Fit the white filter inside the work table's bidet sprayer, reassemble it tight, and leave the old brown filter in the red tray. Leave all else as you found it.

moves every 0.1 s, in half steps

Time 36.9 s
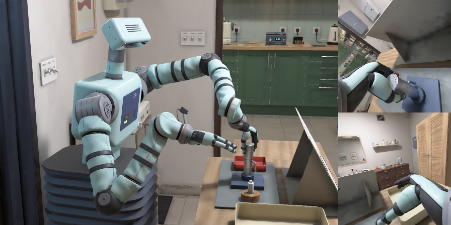C514 R544624625572554545560487421080t513490603i518589604m503590605e454660602 L574647685501600501424501435032t511484605i518439606m503441605e541575737

L498498504498560501500t500501500i500498500m500498500
L498498504501578502500t500503500i500496500m500496500
L498498504501588502500t500504500
L498498504498592501500
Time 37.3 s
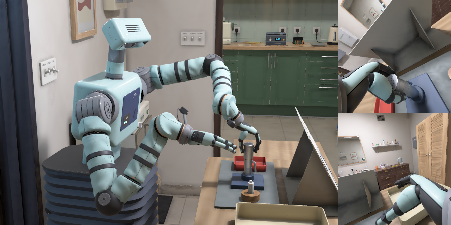C514 R544624625571554545560487421080t513490603i518589604m503590605e454660602 L574647684500600501401500485038t511487605i518436606m503437605e545579752

L498498504498592501500t501500500i500499500
L497498502498594501500
L498498501498594501500t501498500
L499498503500594500500
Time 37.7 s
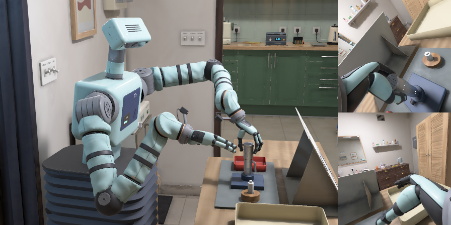C514 R544624626571554545560487421080t513490603i518589604m503590605e454660602 L574647684500600501415499553039t512487605i518435606m503436605e546586769

L499498503498592501500
L498498501498592501500
L499496503498592501500
L498496501498594501500
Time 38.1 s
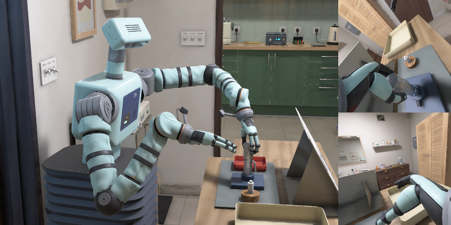C514 R544624626571554545560487421080t513490603i518589604m503590605e454660602 L574647685501600502469499595038t512487605i518435606m503436605e545593776

L497498499499592503500
L497498499498584504500
L497496499497572502500
L497496499498554501500
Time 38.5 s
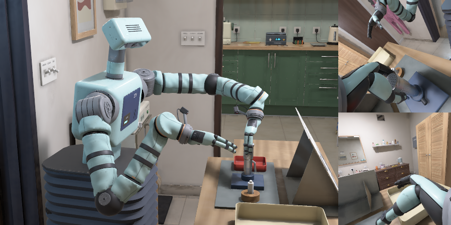C514 R544624626571554545560487421080t513490603i518589604m503590605e454660602 L574647685500600500531500595038t512487605i518435606m503436605e547602769

L497498502500536500500
L497498502502520499500
hold
L498496501500500500500
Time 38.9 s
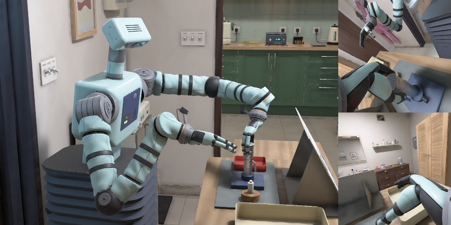C514 R544624625572554545560487421080t513490603i518589604m503590605e454660602 L574647685500600500548500588038t512487605i518435606m503436605e547603764

hold
L498498501t500497500i500504500m500503500
Lt500494500i500506500m500505500
L498498501500498500500i500506500
Lt500494500i500502500m500505500
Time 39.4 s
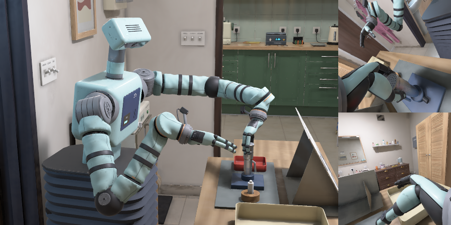C514 R544624625572554545560487421080t513490603i518589604m503590605e454660602 L574647685500600500547500588032t513483605i518438606m503439605e547603764

L499496503500496500500t500496499i500504499m500501500
L499496503500486500500t501489498i499509498m500503499
L498498501500472500500t501483496i499513497m501505498
L498496501500452500500t502482495i499514496m501506498
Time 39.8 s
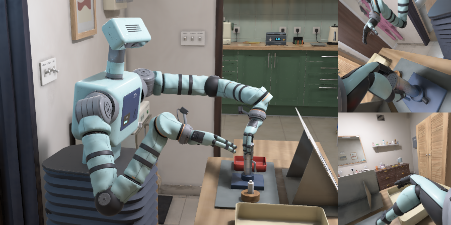C514 R544624625571554545560487421080t513490603i518589604m503590605e454660602 L574647685500600500537500593029t512482605i518439606m503440605e547603767

L499496503500432500500t502481495i499515496m500506498e496470543
L499496503501412497500
L499496503501398497500
L499496503497396499500
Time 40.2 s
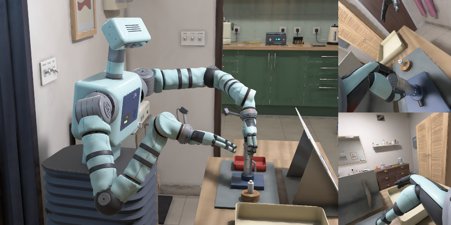C514 R543624626572554545560486421080t513490603i518589604m503590605e454660602 L574647685500600501474499597028t513481605i519440605m503441605e546592775

L499496503498398501500
L498496501500396500500
L500496500499392498500
L500496500499390498500
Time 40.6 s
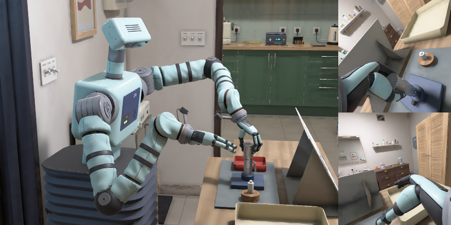C514 R544624625572554545560487421080t513490603i518589604m503590605e454660602 L574647685499600500413499550028t512482605i518440605m503441605e546583768

L500496500502390499500
L498496501502390499500
L498496501502394499500
L499496503502406499500
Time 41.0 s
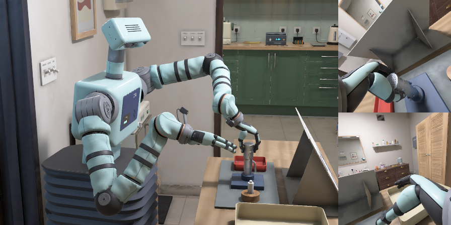C514 R544624625572554545560487421080t513490603i518589604m503590605e454660602 L574647685500600499404499471028t511482605i518441605m503442605e544576748

L499496503502422499500
L498496501502442499500
L498496501500460500500
L498494501501478502500t505480495i499512497m501504499
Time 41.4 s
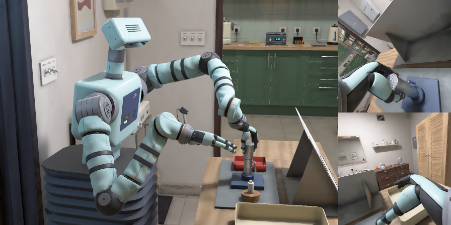C514 R544624625572554545560487421080t513490603i518589604m503590605e454660602 L574647685501600500427500432028t510482605i518441605m503442605e540574735

hold
hold
L499496503500500500500
hold
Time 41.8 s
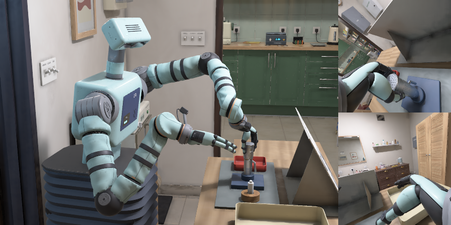C514 R544624625572554545560487421080t513490603i518589604m503590605e454660602 L574647685501600500429501429028t511482605i518441605m503441605e540574734

hold
Lt506480495
Lt506482495i499511497
Lt503492499i499505499m500502500
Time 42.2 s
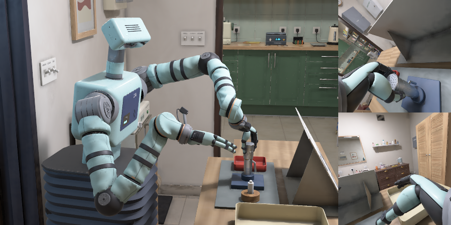C514 R544624625572554545560487421080t513490603i518589604m503590605e454660602 L574647685501600501429501429029t511483605i518441605m503442605e540574734

L498496501498504501500t499500500i500499500m500499500
L498496501499510503500t499501500
L498496501499516503500t500501500i500498500m500498500
L497498502500532500500t500501500i500498500m500498500
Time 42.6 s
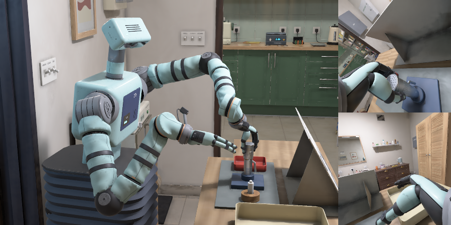C514 R544624625571554545560487421080t513490603i518589604m503590605e454660602 L574647684500600500423500437033t511485605i518439606m503440605e540574736

L497498502500554500500t500503500i500496500m500496500
L498496504500572500500t500504500
L498498504498584501500t500502500
L499498503499590503500t501500500
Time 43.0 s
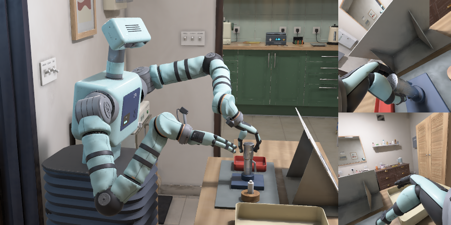C514 R544624625572554545560487421080t513490603i518589604m503590605e454660602 L574647684500600500401500488039t511488605i518436606m503436605e544576750

L499498503500592500500
L499498503498592501500t502498500
L497498502498592501500
L497498502498592501500
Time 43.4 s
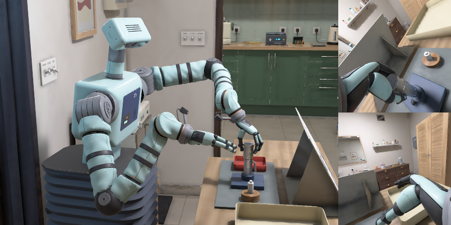C514 R544624625571554545560487421080t513490603i518589604m503590605e454660602 L574647685500600501416500555038t512486605i518435606m503436605e546584768

L499498503498592501500
L499498503498592501500
L499496503498592501500
L500496500499592503500
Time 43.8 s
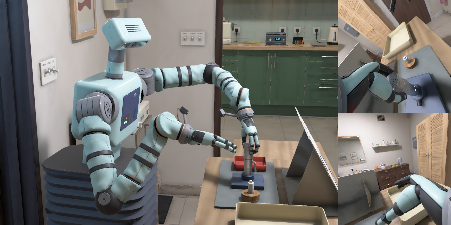C514 R544624626571554545560487421080t513490603i518589604m503590605e454660602 L574647685501600502471499596038t513486605i518435606m503436605e545590776

L499498498499592503500
L497498499497586502500
L497496499497576502500
L497496499498558501500
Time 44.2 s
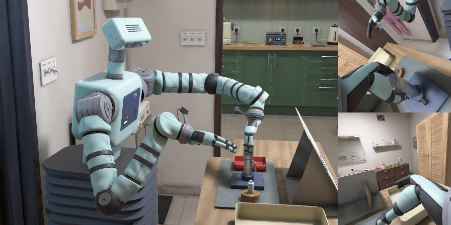C514 R544624626571554545560487421080t513490603i518589604m503590605e454660602 L574647685500600500532500595038t513486605i518435606m503436605e547600770

L496496500500542500500
L497498502500524500500
hold
hold
Lt500498500i499502500m500501500
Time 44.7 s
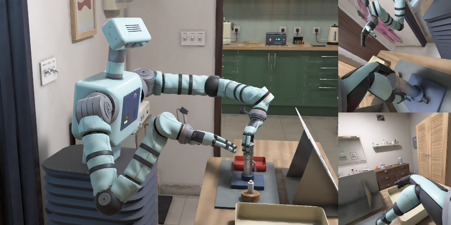C514 R544624626572554545560487421080t513490603i518589604m503590605e454660602 L574647685500600500545501589038t513486605i518435606m503436605e547602765

Lt500494500i499506500m500505500
hold
L498496501502496499500t500494500i500506500m500505500
L498496501502486499500t500499500i500502500m500501500
